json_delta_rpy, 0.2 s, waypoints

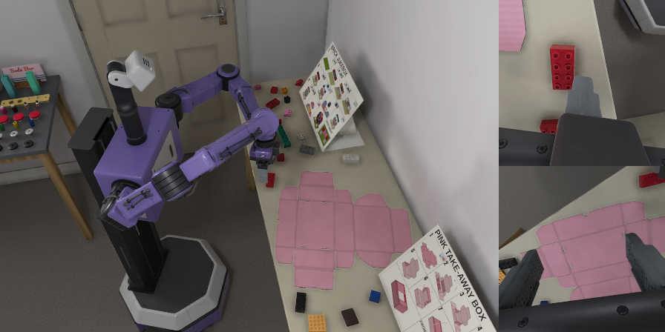R 489 7 315, 0 0 -100, 0 100 0, 94. L 437 203 72, 0 0 -100, -100 8 0, 0. Base. Camera 701 -1010 1479, -17 65 -74, 98 20 -5

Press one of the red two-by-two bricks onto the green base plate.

{"right": {"position": {"x": -0.1, "y": 0.3, "z": 0.1}}, "left": {"position": {"x": -0.3, "y": -0.2, "z": 0.4}, "rotation": {"roll": -0.1, "pitch": 0.1, "yaw": 0.0}}}
